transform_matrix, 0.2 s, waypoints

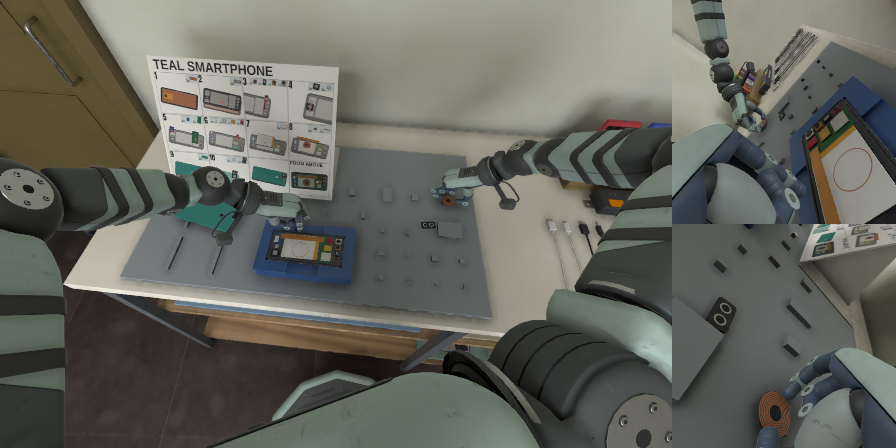R 471 -433 18, 1 0 -100, 63 78 1, 17, tips 14 18 91, 14 59 92, 6 37 55, -8 34 49. L 475 -51 73, -5 -28 -96, 21 94 -28, 0, tips 18 -37 67, 15 -40 105, 5 -36 63, -8 -34 56. Base. Head -18 57. Camera 121 -24 629, 51 -16 -84, -31 -95 0
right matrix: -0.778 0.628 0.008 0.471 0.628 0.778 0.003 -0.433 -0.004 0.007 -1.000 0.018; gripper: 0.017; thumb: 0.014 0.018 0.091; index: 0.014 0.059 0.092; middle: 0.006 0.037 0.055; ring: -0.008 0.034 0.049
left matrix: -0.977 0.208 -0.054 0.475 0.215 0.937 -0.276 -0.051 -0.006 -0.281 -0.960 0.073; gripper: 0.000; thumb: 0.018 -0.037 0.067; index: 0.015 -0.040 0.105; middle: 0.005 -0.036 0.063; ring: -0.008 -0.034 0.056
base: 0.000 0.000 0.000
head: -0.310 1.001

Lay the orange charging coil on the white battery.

right matrix: -0.779 0.628 0.007 0.470 0.628 0.779 0.003 -0.433 -0.004 0.007 -1.000 0.017; gripper: 0.002; thumb: 0.014 0.022 0.090; index: 0.015 0.054 0.090; middle: 0.006 0.038 0.054; ring: -0.008 0.035 0.049
left middle: 0.005 -0.036 0.062
head: -0.307 1.000
